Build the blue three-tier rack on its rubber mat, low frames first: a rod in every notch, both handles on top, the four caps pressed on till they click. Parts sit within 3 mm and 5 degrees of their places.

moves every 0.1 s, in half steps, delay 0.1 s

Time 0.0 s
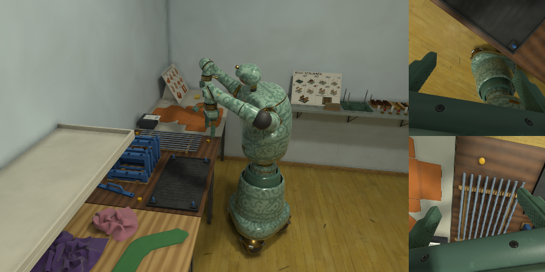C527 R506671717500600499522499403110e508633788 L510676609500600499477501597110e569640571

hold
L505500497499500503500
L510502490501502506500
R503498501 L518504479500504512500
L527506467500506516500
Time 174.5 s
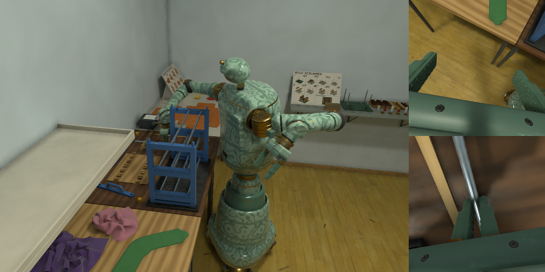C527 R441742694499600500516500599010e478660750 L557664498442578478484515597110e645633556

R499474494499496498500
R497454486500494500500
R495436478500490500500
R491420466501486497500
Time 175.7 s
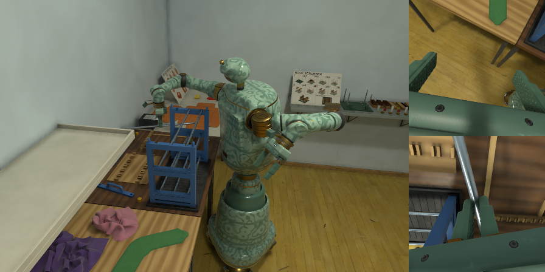C527 R436698674504600499484502599010e467644739 L557664499442578478484516597110e645633556

R493404451498478497500
R492404452498478497500
R494404453499478498500
R498402451497478499500
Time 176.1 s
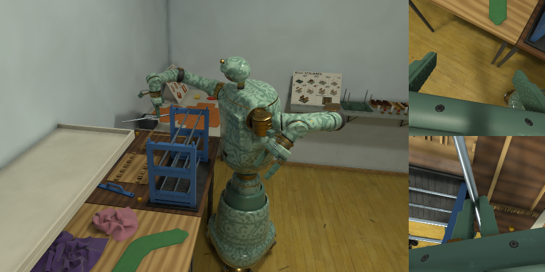C527 R435674662507600499467503594010e462630725 L557664498442578478484516597110e646633555

R500404450496478497500
R502414446496476497500
R504426441496472497500
R509442433496468497500
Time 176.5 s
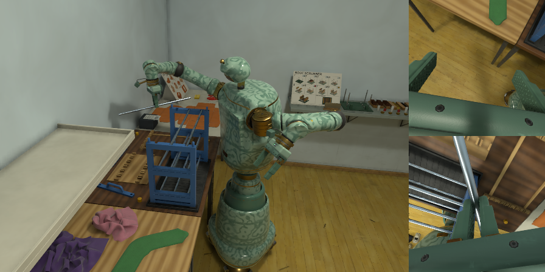C527 R435657652509600498453506588010e462621716 L557664498442578478484516597110e646632555

R513458429495466496500
R518472429495466496500
R520484429494466497500
R525490429494464497500
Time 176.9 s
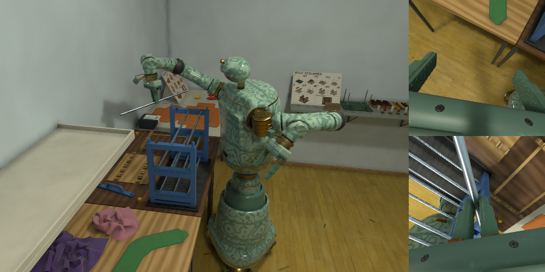C527 R438647637512599498433510574010e462613701 L557664498442578478484516597110e646632555

R528494427494464497500
R535496428493464495500
R536498430491464496500
R537500431492464498500
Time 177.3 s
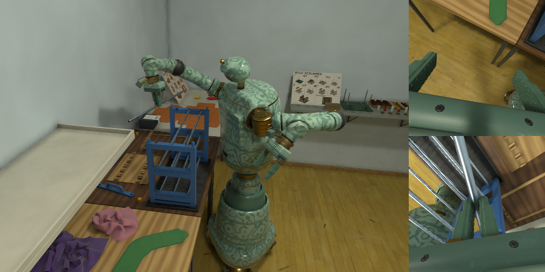C527 R444646622516599497416515553010e462612687 L557664498442578478484516597110e646632555

R540504432492466498500
R541516438494468497500
R537530447494472497500
R528540459494478497500
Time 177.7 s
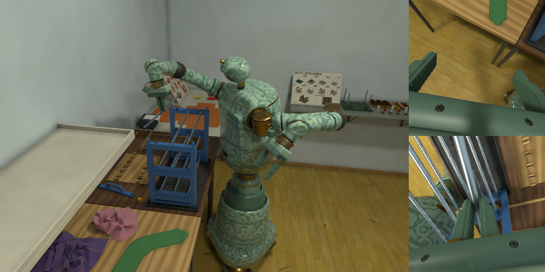C527 R452647607519598497406519528010e464613675 L557664498442578478484515597110e646632555

R520544470495484498500
R510540485497492499500
R504530495497496499500
R503516501
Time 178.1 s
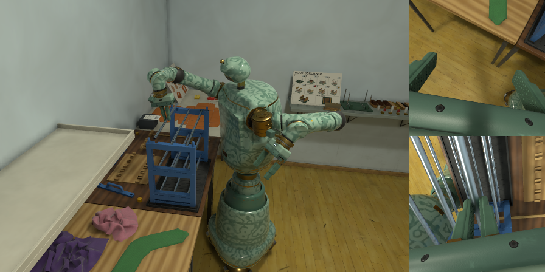C527 R457657600520598496403521516010e462619671 L557664498442578478484515597110e646633555

R501504502500500500500
hold
hold
R500502500
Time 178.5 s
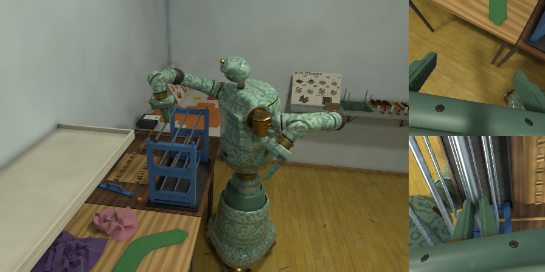C527 R457658601521598496403521515010e462620672 L557664498442578478484515597110e646633555

R500506500
R500514500
R501520502
R501520502
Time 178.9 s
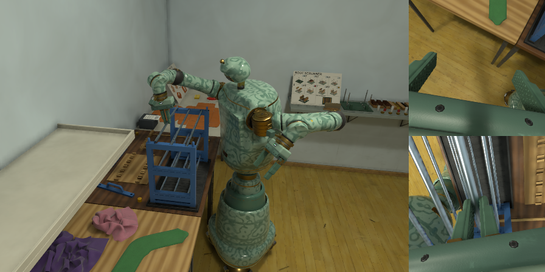C527 R457660600521598496403521515010e461621672 L557664498442578478484515597110e646633555

R500512500
R500506500
hold
hold
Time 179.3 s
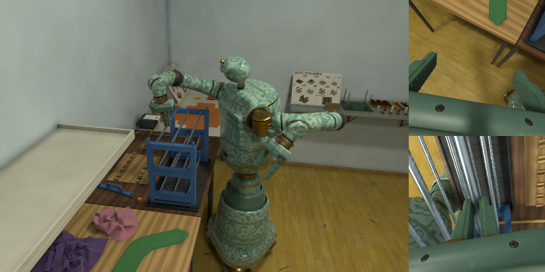C527 R457663600521598496403521515010e460623672 L557664498442578478484515597110e646633555

R501500502500500500526
hold
hold
hold
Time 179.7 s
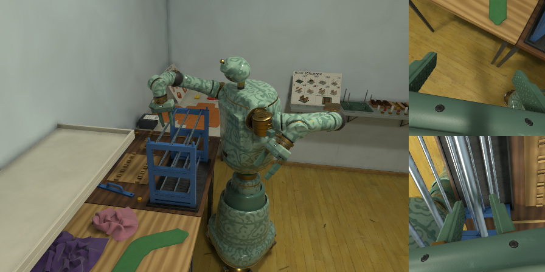C527 R457663600521598496403521515036e460623672 L557664498442578478484515597110e646633555

R500496500
R498488501
R495476503
R483466511500500504500
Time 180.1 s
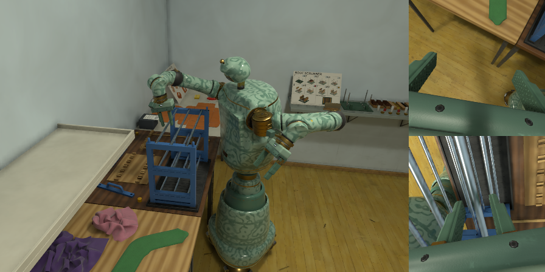C527 R456662601521598496403521515036e461622672 L557664498442578478484515597110e646633555

R470460521501500506500
R452468533501500511500
R437482544503502514500
R428508551503500519500
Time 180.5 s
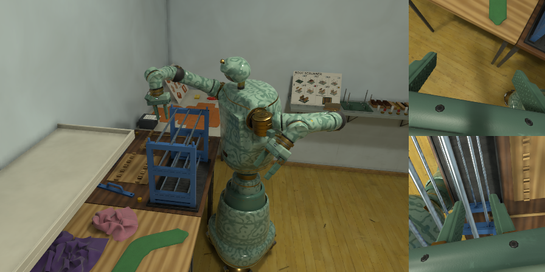C527 R448655606515599497402515515036e462617674 L557664498442578478484515597110e646633555

R425532555504500520500
R426550557504500520500e481528547
R427560554503500519500
R430568550503500519500
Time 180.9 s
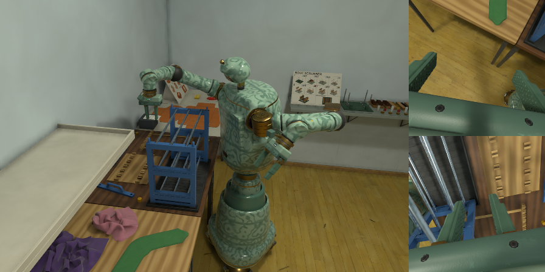C527 R433663617501600499401501516036e460619682 L557664499442578478484515597110e645633555

R433568548503500519500
R436570549503500519500
R434574550503500517500
R435574548503500517500
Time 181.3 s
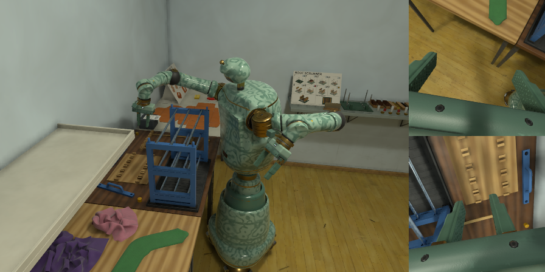C527 R418678628487599502402487516036e456627691 L557664498442578478484515597110e645633556

R435574548502500520500
R437572547502500520500
R438572548503500517500
R436574549503502517500
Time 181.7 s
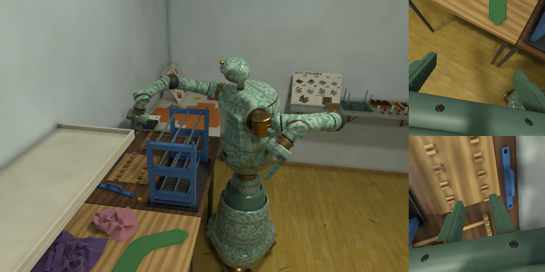C527 R404694638475597504405475516036e454636698 L557664498442578478484515597110e645633556

R435572548503502517500
R435572548502500520500
R435570548502500520500
R437570547503500517500
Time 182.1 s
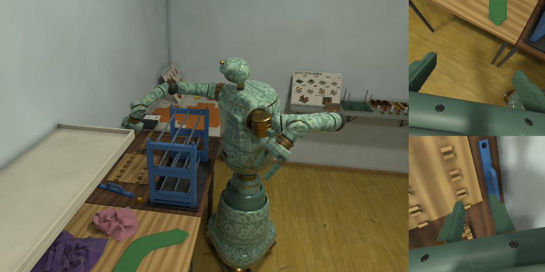C527 R390710648463593506409462516036e453645702 L557664498442578478484515597110e645633556

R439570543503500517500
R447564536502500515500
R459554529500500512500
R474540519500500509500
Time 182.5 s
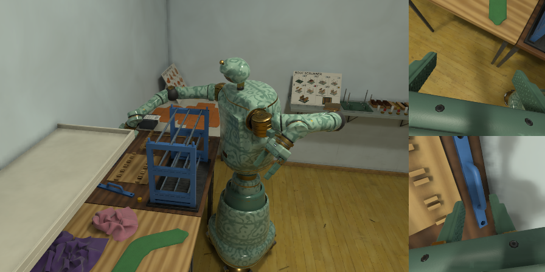C527 R377724657454588508413453515036e453656702 L557664498442578478484515597110e645633556

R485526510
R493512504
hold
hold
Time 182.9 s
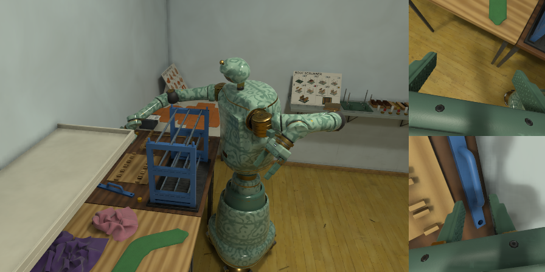C527 R374729660451587508414450515036e453660701 L557664498442578478484515597110e645633556

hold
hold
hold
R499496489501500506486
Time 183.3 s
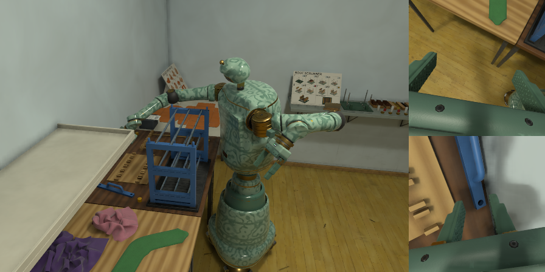C527 R374729659451587508414450515036e453660701 L557664498442578478484515597110e645633556

R495492478501500511500
R490490462503500519500
R487492452505500525500
R486498446504500528500
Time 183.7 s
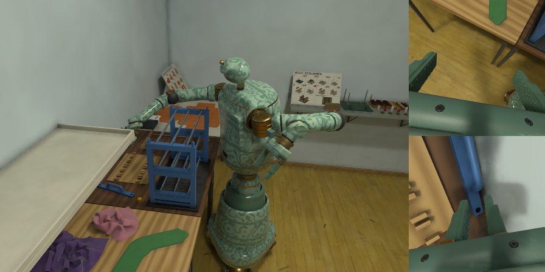C527 R373728654442581510420442514022e453660698 L557664498442578478484515597110e645633556

R487502452502500524500
R492508465503500517500e503510460
R496510480501500511500e502504471
R497506490
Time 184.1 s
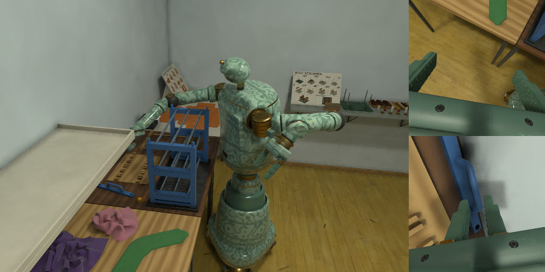C527 R370729645431571511430430513022e454663689 L557664498442578478484515597110e645633556

R499502498501500502500
hold
hold
R498504501
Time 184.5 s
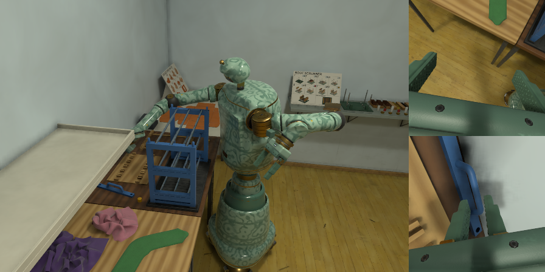C527 R370730644430570512431429512022e454663687 L557664498442578478484515597110e645633556

R492508502
R483516503
R478520501
R476524502
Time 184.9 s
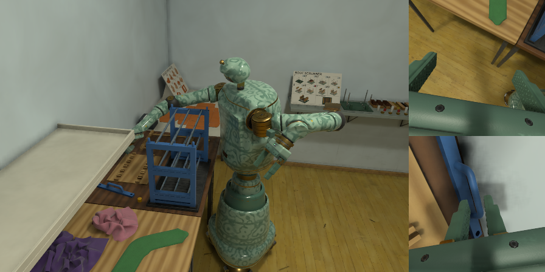C527 R368732644430571512431429512022e454665685 L557664498442578478484515597110e645633556

R477522504
R481518503
R489510501
R496504500
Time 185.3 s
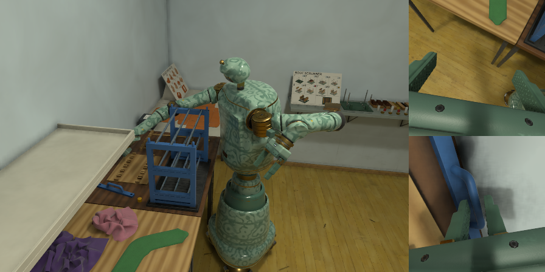C527 R363737645430571512430429512022e457671677 L557664498442578478484515597110e645633556

hold
hold
hold
R500498500500500500478
hold
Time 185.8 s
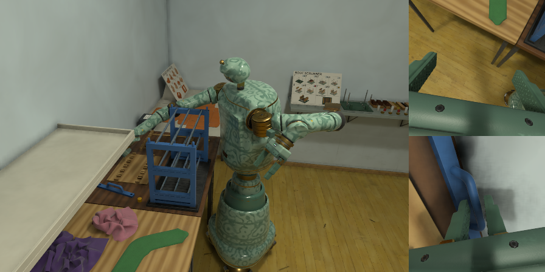C527 R363737645430570512431429512022e458672675 L557664498442578478484515597110e645633556

hold
hold
R503492501
R509482500
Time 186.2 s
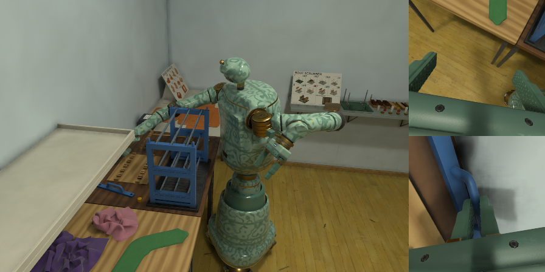C527 R363737645430571512431429512011e458672675 L557664498442578478484515597110e645633556

R521466497
R536446494
R545434495
R550432495
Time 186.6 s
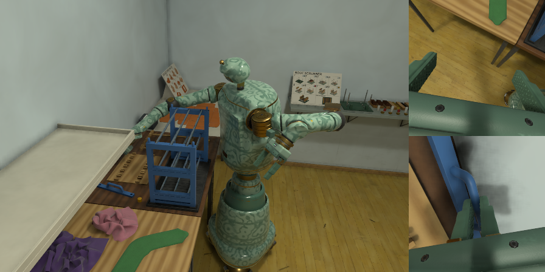C527 R367730644430570511431429512011e454665684 L557664498442578478484515597110e645633556

R544444494
R531460494
R519476497
hold
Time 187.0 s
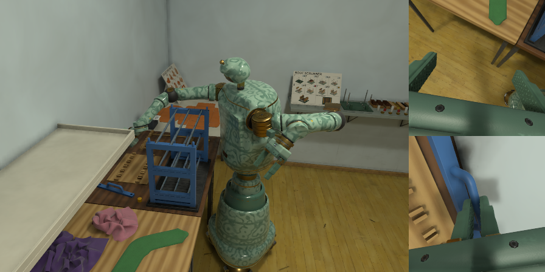C527 R376718642430570511431429512011e453654692 L557664498442578478484515597110e645633556

hold
hold
hold
B499501495
B496507482
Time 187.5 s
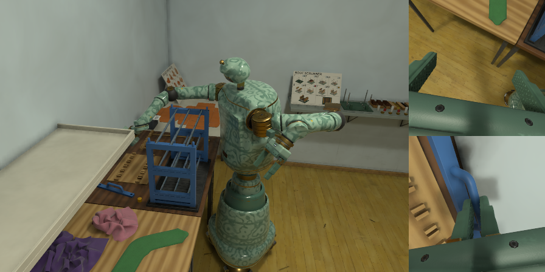C527 R377717642430571511431429512011e453653693 L557664498442578478484515597110e645633556

B491515465
B488521450
B486526440
B486527438
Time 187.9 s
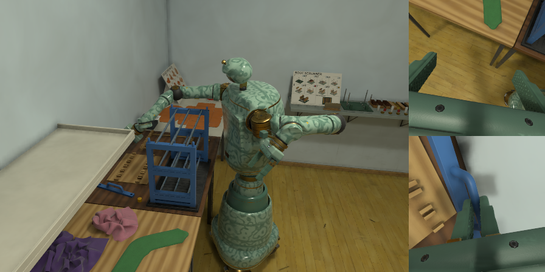C527 R382717657432571518432429519011e463653699 L548664496440578483493516599110e642633545

B487525442
B489520453
B492513469
B497506487
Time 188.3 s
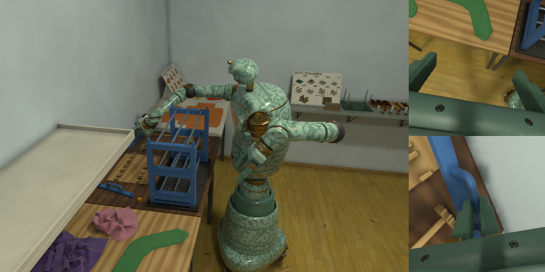C527 R396717680435570529436429530011e482653709 L532664494438578494510515598110e632633526

hold
hold
hold
hold
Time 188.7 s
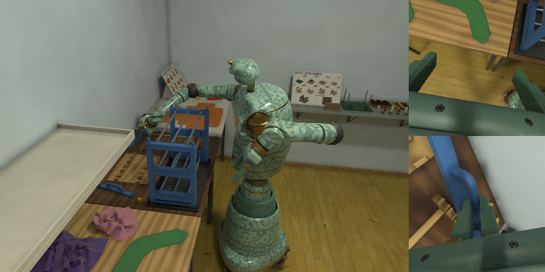C527 R398717683436571531437429531011e485653709 L530664494438578495512515598110e631633523

hold
hold
R506488499501496497500
R513472495500492496500
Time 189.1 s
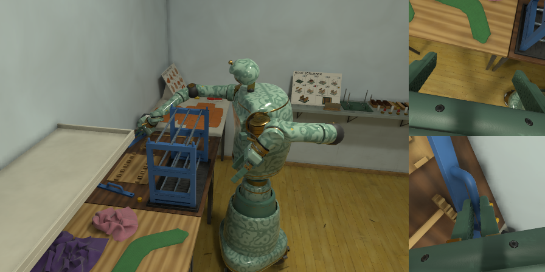C527 R398717683436571531437429531011e485653709 L530664494438578495512515598110e631633523

R525452491500488491500
R533436489502482487500
R540418485503476485500
R545406482502474483500
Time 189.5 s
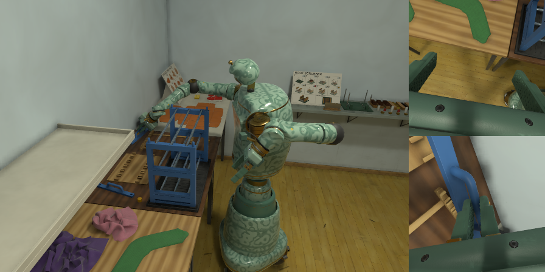C527 R402708681438574525430433525011e486646715 L530664494438578495512515598110e631633524

R551400481499472482500
R551400481499470482500
R549402482500470484500
R550398479499468487500
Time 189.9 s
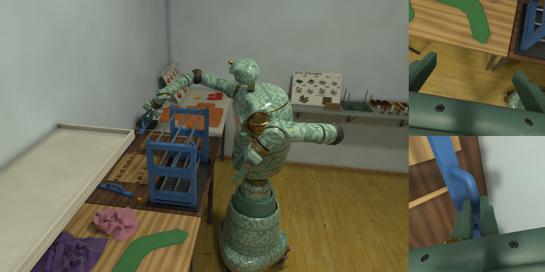C527 R412688677443581513419441508011e492633723 L530664494438578495512515598110e631633524

R550400479499468487500
R550400479498468488500
R550400479498466488500
R550400479497466490500
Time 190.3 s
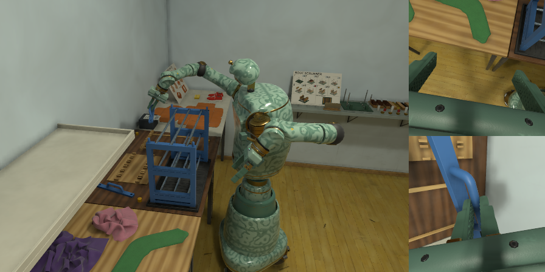C527 R423667672449586500415449489011e498622727 L530664494438578495512515598110e631633524

R550404479498468492500
R550410479496468493500
R550424479494466494500
R551440481494466494500
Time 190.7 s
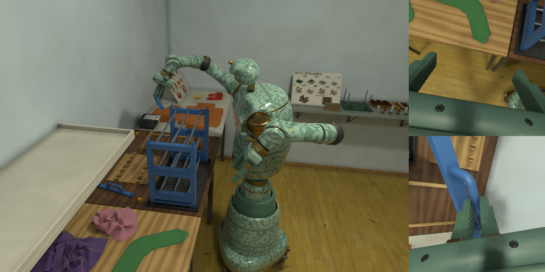C527 R434647668455588486417453469011e504614729 L530664494438578495512515598110e631633524

R549462482494466497500
R550478479494466497500
R550490479493466499500
R550496479493466499500
